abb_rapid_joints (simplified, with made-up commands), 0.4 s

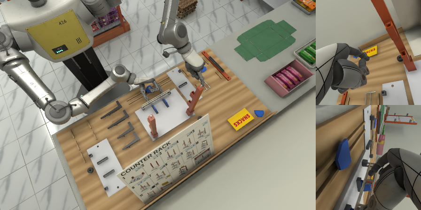R joints 69 8 -91 99 -3 -63 24, 557 260 843, 83 1 -55, 2 100 5, 50, tips 11 6 134, 17 96 135, 7 47 80, -11 43 71. L joints 88 95 -100 124 48 -56 88, 622 448 968, 10 3 -99, -93 -35 -11, 0, tips 27 -85 102, 31 -118 131, 6 -44 70, -11 -41 63. Torso joints 631. Base. Camera 920 67 1701, -33 19 -92, 54 84 -2
T_ROB_R: MoveAbsJ [69.3,8.3,-90.5,99.1,-3.3,-63.1,24.3], v10, fine, tool0;
T_ROB_R: g_MoveTo 49.6;
T_ROB_R: Set_thumb [11.2,5.7,134.2];
T_ROB_R: Set_index [16.6,95.6,135.3];
T_ROB_R: Set_middle [7.0,47.3,79.7];
T_ROB_R: Set_ring [-10.7,43.4,71.4];
T_ROB_L: MoveAbsJ [88.0,95.0,-100.3,124.2,47.5,-56.2,88.2], v10, fine, tool0;
T_ROB_L: g_MoveTo 0.0;
T_ROB_L: Set_thumb [27.2,-85.3,101.7];
T_ROB_L: Set_index [31.2,-118.4,131.0];
T_ROB_L: Set_middle [5.6,-43.7,70.2];
T_ROB_L: Set_ring [-10.6,-40.8,63.2];
Set_torso [631.3];
Set_base [0.0,0.0,0.0];

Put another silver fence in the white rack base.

T_ROB_R: g_MoveTo 43.1;
T_ROB_R: Set_thumb [11.8,9.4,134.2];
T_ROB_R: Set_index [16.3,88.4,135.3];
T_ROB_R: Set_middle [7.0,47.4,79.5];
T_ROB_R: Set_ring [-10.7,43.5,71.0];
T_ROB_L: Set_thumb [27.6,-85.5,102.5];
T_ROB_L: Set_index [31.3,-117.8,131.2];
T_ROB_L: Set_middle [6.3,-43.9,68.8];
T_ROB_L: Set_ring [-10.6,-40.7,63.2];
